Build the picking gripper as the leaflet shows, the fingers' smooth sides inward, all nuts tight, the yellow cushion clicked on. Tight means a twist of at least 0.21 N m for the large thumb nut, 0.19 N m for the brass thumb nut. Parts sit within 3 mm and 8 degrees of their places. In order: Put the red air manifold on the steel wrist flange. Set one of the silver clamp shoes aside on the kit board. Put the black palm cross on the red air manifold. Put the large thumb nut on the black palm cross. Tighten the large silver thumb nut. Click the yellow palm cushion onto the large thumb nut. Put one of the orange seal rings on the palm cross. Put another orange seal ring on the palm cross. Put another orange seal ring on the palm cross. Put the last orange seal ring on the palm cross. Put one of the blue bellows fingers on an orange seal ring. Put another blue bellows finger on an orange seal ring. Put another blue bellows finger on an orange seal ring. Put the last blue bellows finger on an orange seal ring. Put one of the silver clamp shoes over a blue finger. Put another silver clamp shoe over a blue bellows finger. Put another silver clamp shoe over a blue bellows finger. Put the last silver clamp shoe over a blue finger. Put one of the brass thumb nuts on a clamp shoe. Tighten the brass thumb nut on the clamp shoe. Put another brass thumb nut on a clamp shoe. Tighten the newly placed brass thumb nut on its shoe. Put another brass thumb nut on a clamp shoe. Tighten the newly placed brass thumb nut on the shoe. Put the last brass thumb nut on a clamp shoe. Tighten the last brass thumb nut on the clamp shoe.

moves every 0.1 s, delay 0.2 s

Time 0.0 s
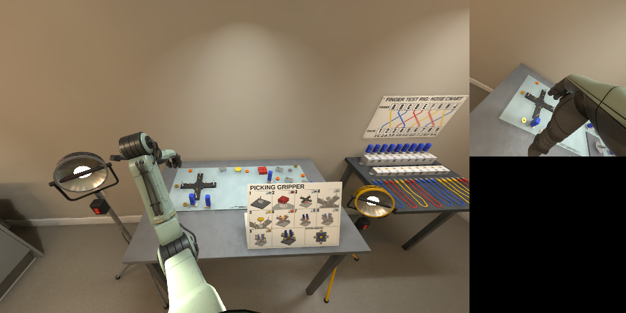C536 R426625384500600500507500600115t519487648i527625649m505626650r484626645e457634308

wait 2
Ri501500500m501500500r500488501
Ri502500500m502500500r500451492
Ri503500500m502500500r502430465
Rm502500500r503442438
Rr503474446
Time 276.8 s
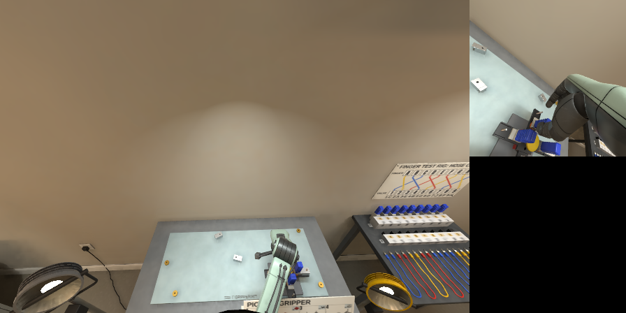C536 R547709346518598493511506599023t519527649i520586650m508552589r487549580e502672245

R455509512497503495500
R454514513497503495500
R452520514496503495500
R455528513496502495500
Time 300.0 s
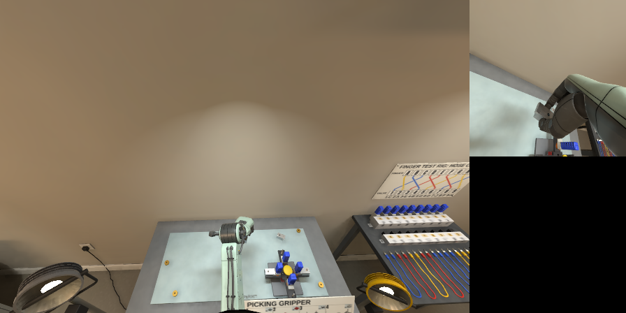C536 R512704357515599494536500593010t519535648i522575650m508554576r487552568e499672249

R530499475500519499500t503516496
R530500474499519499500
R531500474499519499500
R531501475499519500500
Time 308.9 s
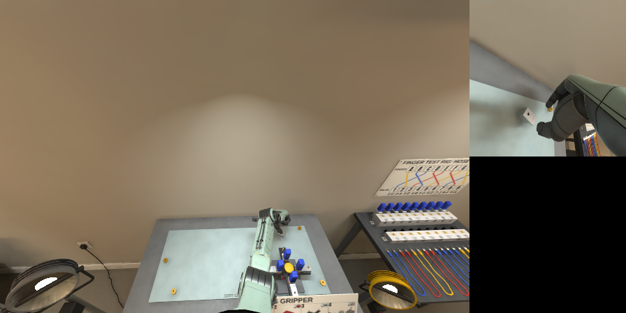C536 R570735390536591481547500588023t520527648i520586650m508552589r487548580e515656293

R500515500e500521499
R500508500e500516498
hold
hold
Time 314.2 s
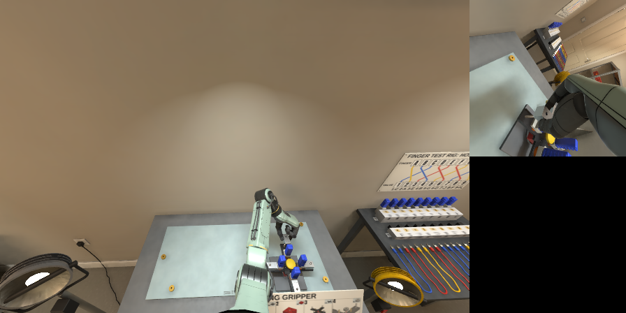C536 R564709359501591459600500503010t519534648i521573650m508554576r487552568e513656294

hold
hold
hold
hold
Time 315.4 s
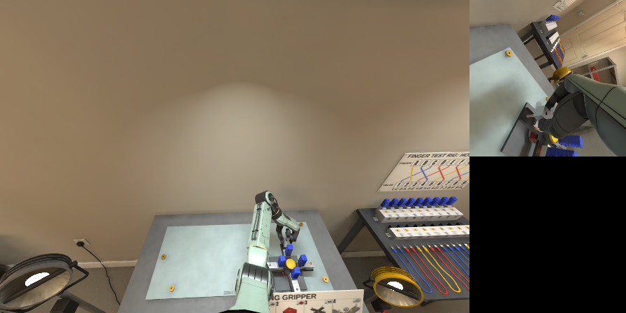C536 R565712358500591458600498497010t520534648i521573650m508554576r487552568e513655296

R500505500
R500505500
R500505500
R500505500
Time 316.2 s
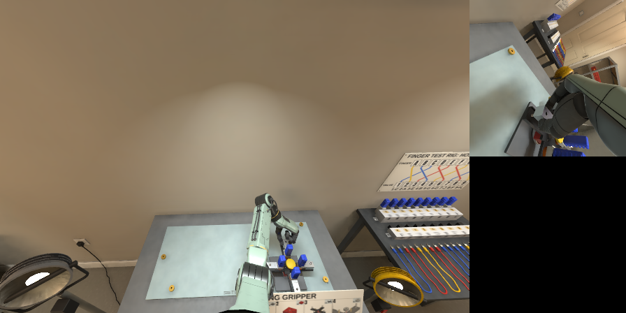C536 R565717358500591458600498497010t520534648i521573650m508554576r487552568e513655296

R500505500
R500505500
R500504500
R500504500
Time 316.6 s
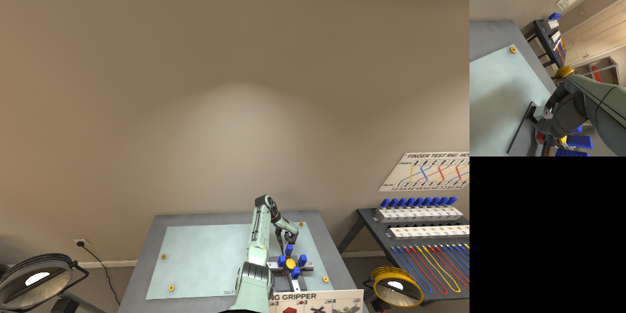C536 R565719358500591458600498497010t520534648i521573650m508554576r487552568e513655296

R500505500
R500505500t503519495i502483495
R500505500
hold
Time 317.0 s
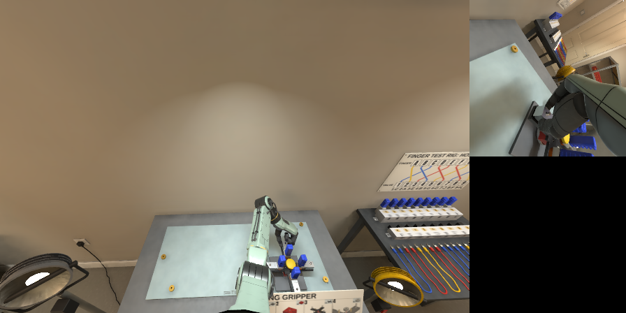C536 R565721358500591458600498497010t520534648i521573650m508554576r487552568e514655297

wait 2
Rt502510498i502491498
R500500500t501500500i500500501
Rt500499500i500501500
R500500500
R500499500t500499500i500500499
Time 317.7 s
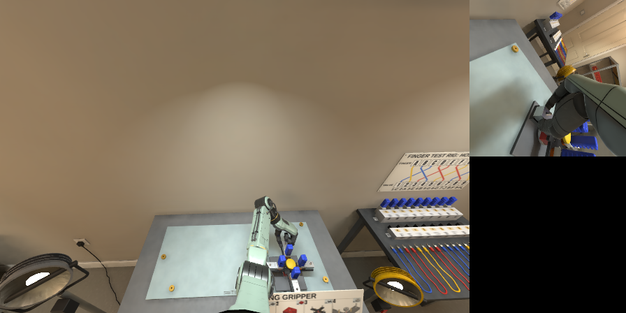C536 R565722358500591458600498497012t520533649i521575651m508554576r487552568e514655297

R500498500i499501500
R500494499t500496500i499505500m500500501r500500501
R500490499t500494500i499509499m500500502r500498505
R500488500500501500500t500496500i499507499m500499509r500499506
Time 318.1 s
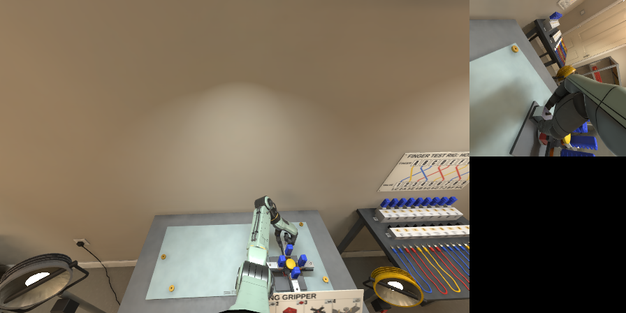C536 R565721358500591458600498497014t519531649i521576651m508554576r487552568e513655297

R500489500t500499500m500499506r500499506
R500493500t500502500r500499506
Ri500499500m500500503r500498505
Rr500499504
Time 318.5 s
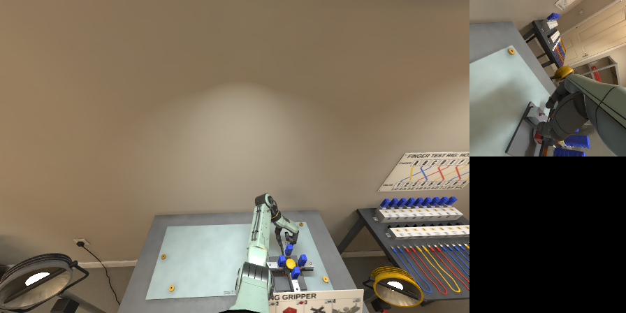C536 R565716358500591458600498496022t519527649i520584650m508552583r487550575e513655296

hold
Rm500500503
Rt500496501i500506502
Rt500483502i499519502m500500503
Rt500472501i499528500m500500503
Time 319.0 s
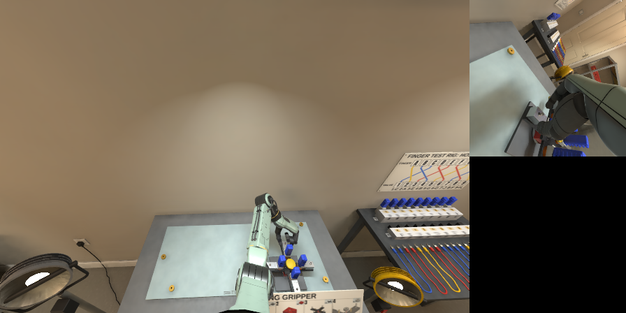C536 R565716358500591458600498496020t519529649i520584650m508552586r487549579e513655296

Rt500465498i500532497
hold
Rt500487497i501511497
hold
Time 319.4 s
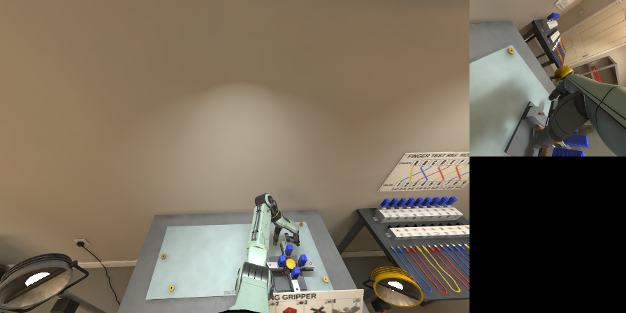C536 R565716358500591458600498496072t519495650i519619650m508552590r487549579e513655296

hold
Ri500504499
R500499500t501505501i500501500
R501493501t501509501i500496500
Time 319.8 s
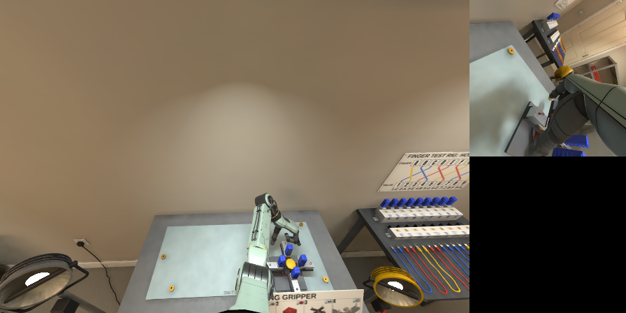C536 R565716358500591458600498496079t519488647i520620650m508552590r487549579e513655296

R502484501t500511501i500491501
R508475502501502500500t500511500i500490500
R516469503501505500500t500510500i500491500
R529469504501509500500t500510500i500491500
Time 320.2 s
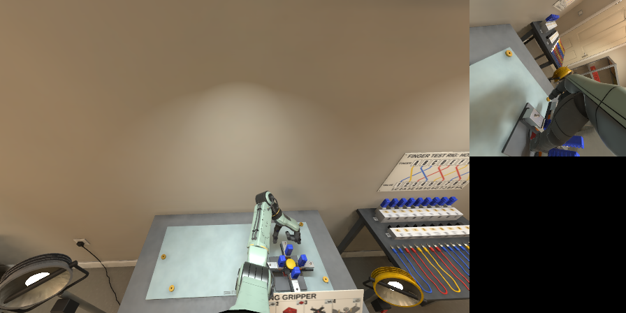C536 R565712358500591458600498496066t520498649i520614650m508552590r487549579e514655296

R540473505502512500500t500509497i500490496
R546480503502515500500t500511491i500489491
R547486499503517500500t501511484i501490486
R543491493503517499500t501508486i502491485
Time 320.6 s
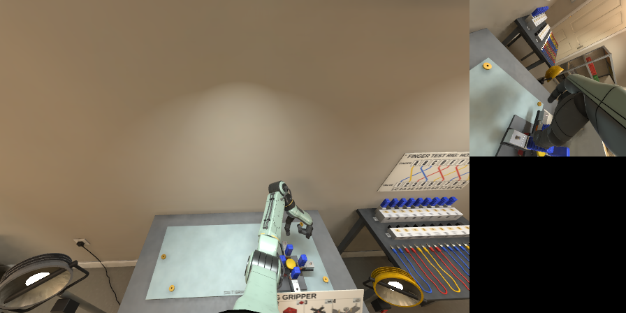C536 R579699360494592462598499481045t520511647i520600648m508552590r487549579e521649302

R539494487503517498500t502506489i502492490
R534498481503517498500t501507495i501497495
R529501477503517499500t500505498i500497499
R524505471503517498500t500502499i500497499
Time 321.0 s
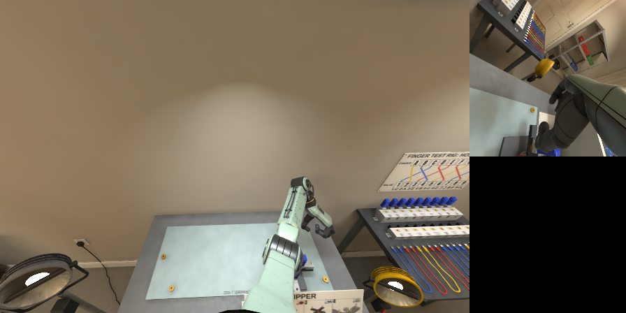C536 R597696357485594469589499455028t522523630i522588631m508552590r487549579e535638309

R520508465503518498500i500497500
R514515459503517498500t500501500
R509522457502516498500t500501500i500499500
R504531461501514498500t500503499i500497499m500500498r500500499
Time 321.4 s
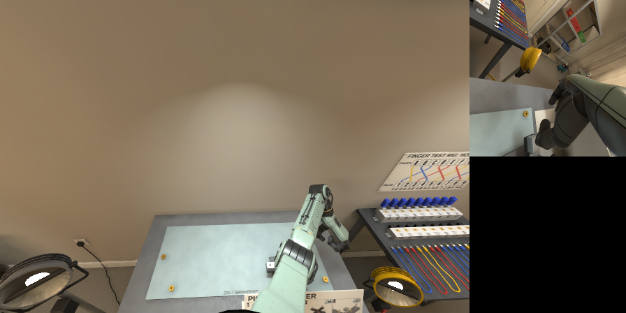C536 R607699343480595478574500433023t522526629i522585630m508552590r487549579e543638304

R502537468501510498500t500501500i500499500m500501500r500500501
R500540478501506499500i500501500r500500501
R499538487500504500500m500500501
R499530494i500501500
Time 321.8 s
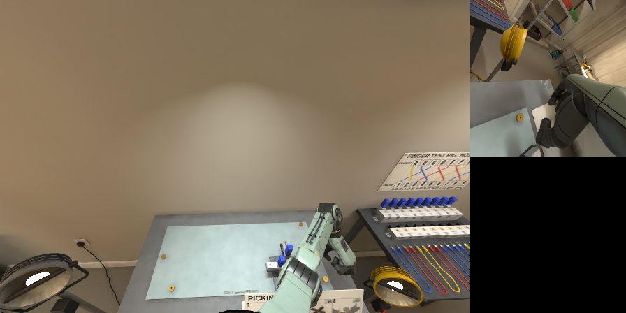C536 R609713328479596484561500420020t522528628i523583630m508553589r487549580e544645294

R500521498
R500512500
hold
hold
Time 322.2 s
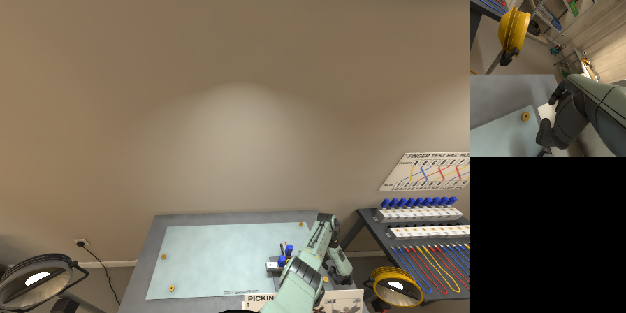C536 R609725325478596485558500419021t522528629i523584630m508552590r487549580e546644294

hold
hold
R500504500e499505499
R500511500e499513499
R500519500e500520499
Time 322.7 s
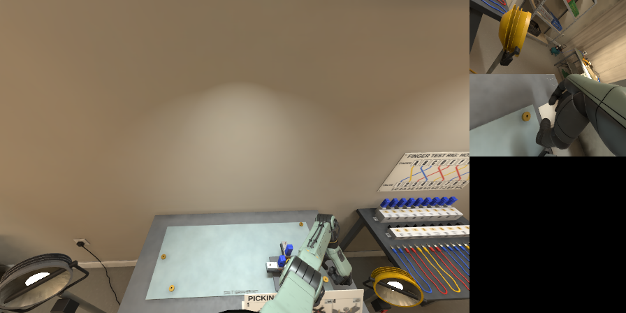C536 R609726325478596485559500419021t522528629i523584630m508552590r487549580e546644294

R500524500e500522500
R500525500e500521500
R500522500e500521500
R500516500e499522498
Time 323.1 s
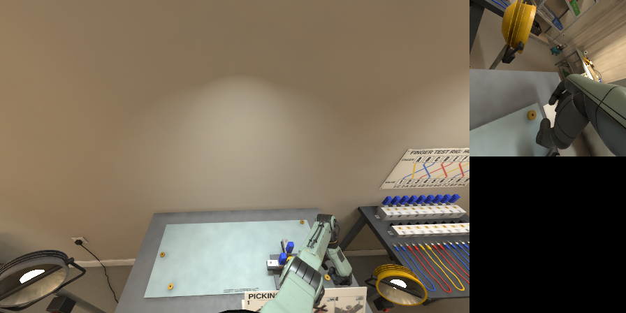C536 R609726325478596485559500419021t522528629i523584630m508552590r487549580e546644294

R500508500e499514498
Re499504499
hold
hold
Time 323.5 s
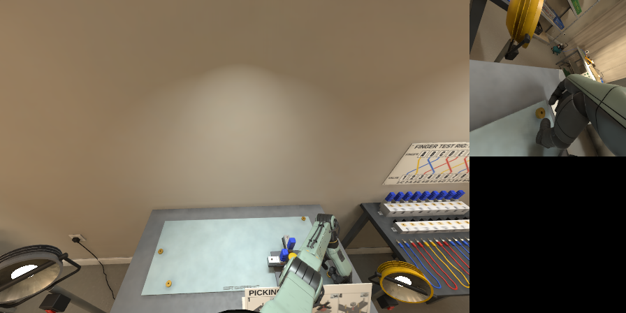C536 R609725325478596485559500419021t522528629i523584630m508552590r487549580e546644294

R500500500
hold
R500505500
R500512500
R500514500
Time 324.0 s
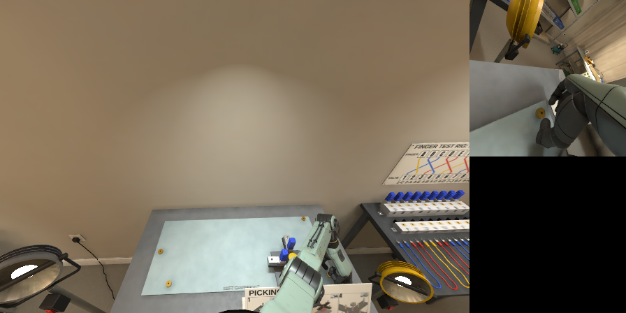C536 R609726325478596485559500419021t522528629i523584630m508552590r487549580e546644294

R500512500
R500508500
hold
hold
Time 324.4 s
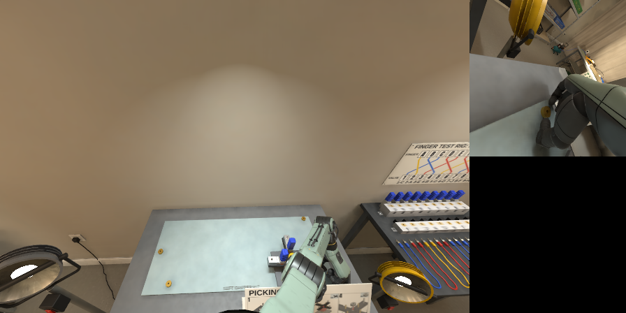C536 R609731325478596484559500419021t522528629i523584630m508552590r487549580e548641296

hold
Rt500503500i500498500
Rt500505500i500495501
hold
Rt500503500i500495500
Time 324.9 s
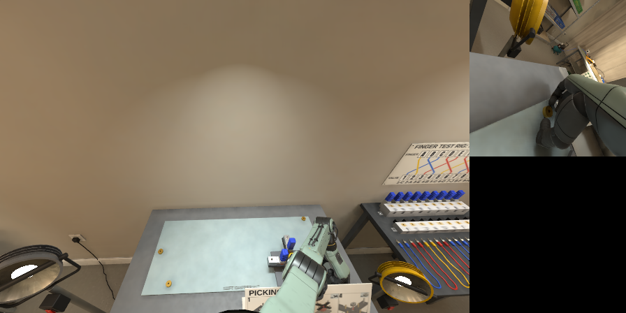C536 R609732325478596485559500419020t522529629i523584630m508552590r487549580e548641297

Ri501495500
Rt500501500i501495500
Rt500502500i500495500
Rt500503500i500499500
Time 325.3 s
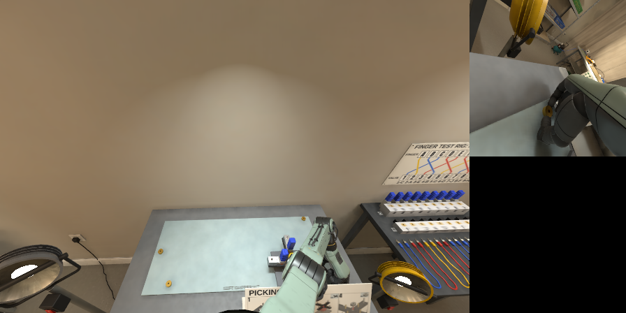C536 R609731325479596485559500419012t522533629i523577631m508552590r487549580e548641297

Rt500500499i500499499r500500499
Rt501502498i501497498m500500498r500500497
Rt501504498i501495498m500499496r500500496
Ri501495498r500500496
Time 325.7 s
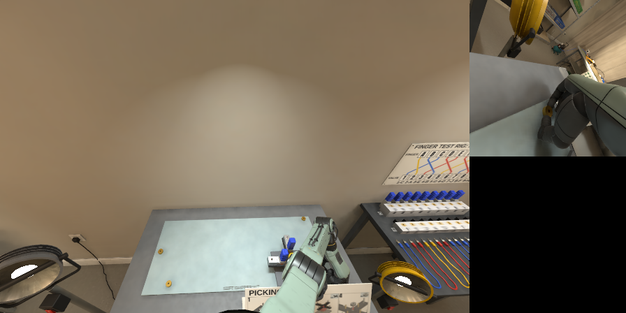C536 R609731325479596485559500419010t522534629i524575631m508552590r487549580e548641297

Rt500504499m500500496r500500497
R500499500t499501500i500497500m500500496r500500497
R500494500m500500496r500500497e499496499
R500488500m500500497r500501497e499488499
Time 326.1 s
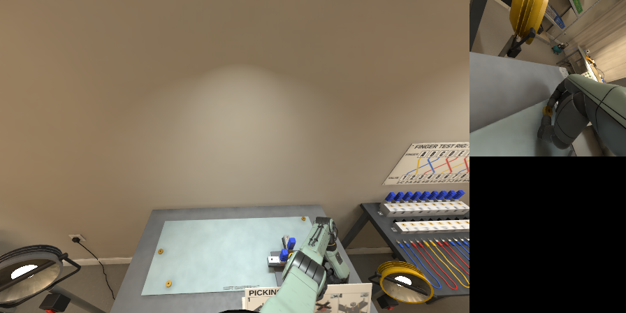C536 R609732325478596485559500419008t523535628i524574630m508552585r487549575e548641297

R500481500m500501498e499483499
R500476500e497484497
R500476500e497485497
R499481499e499483499
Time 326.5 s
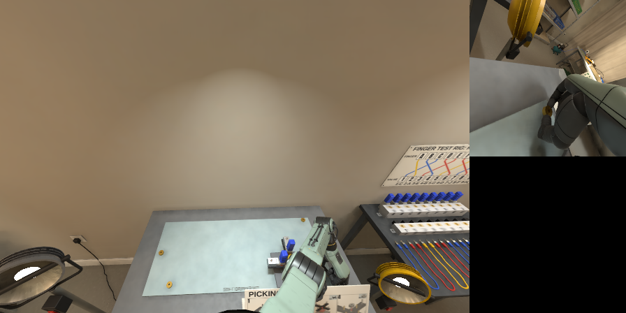C536 R609731325478596485559500419009t522535629i524575631m508552581r487550572e548641296

R499482499e500480500
R500481500e500479500
R500480500e500480500
R500480500e500480500
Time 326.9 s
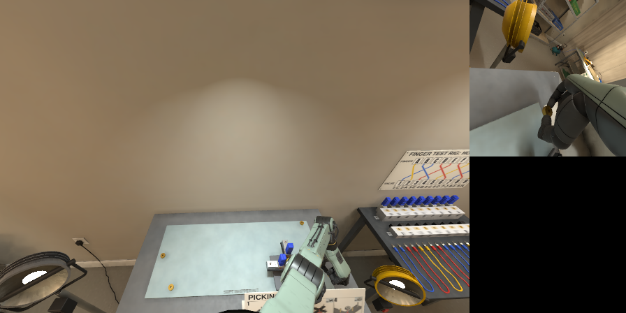C536 R609730325478596485559500419009t522535629i524575631m508553580r487550571e547642296

R500481500e500480500
R500482500e500481500
R500482500e500481500
R500481500e500481500
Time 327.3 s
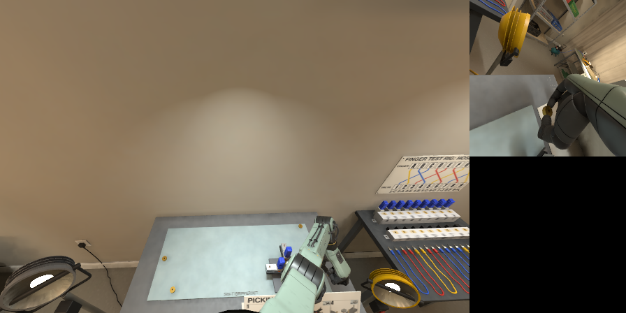C536 R609730325478596485559500419009t522535629i524575631m508553580r487550571e547642296

R500481500e500481500
R500484500e501480501
R500489500e503478503
Re502486502
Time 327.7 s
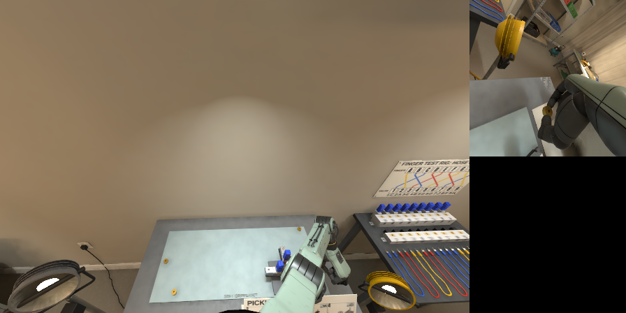C536 R609730325478596485559500419009t522535629i524575631m508553580r487550571e547642296

hold
hold
hold
hold
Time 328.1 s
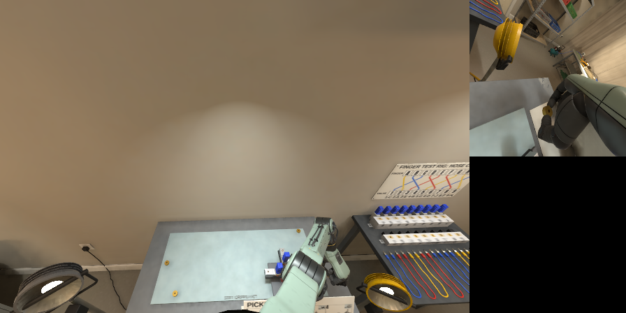C536 R609732325478596485559500419009t522535629i524575631m508553580r487550571e548641297

R500491500
R499482500
R496477499500498500500
R492476498500496500500t500502499i501496497
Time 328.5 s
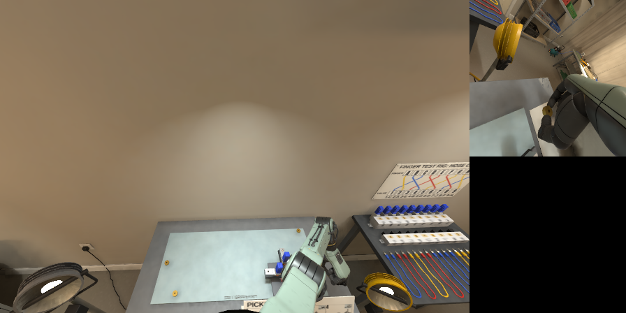C536 R609730325478596485559500419009t522535629i524575631m508553580r487550571e547642296

R485480498500493500500i501495497m500501499r500501499
R478488497500489500500t500503498m500501497r500501498
R473494495499485500500i501494498r500501497
R470496494499484500500t500504498m500500497
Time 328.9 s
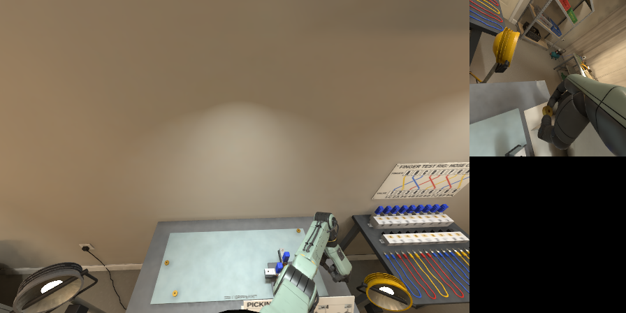C536 R606720325480597484563501423009t522535629i524574630m508553580r487550571e540650290

R469497493500483500500i501494497
R469499492500482500500r499501499
R469500491499482500500
R470501490499482501500
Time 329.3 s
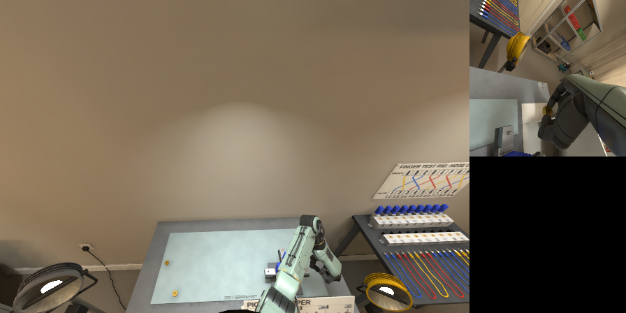C536 R593718322485597480580500440009t522536628i524574630m508554577r487551568e526662278

R470502489500482501500
R470504487500483500500
R470507485500483500500
R470514483500483501500
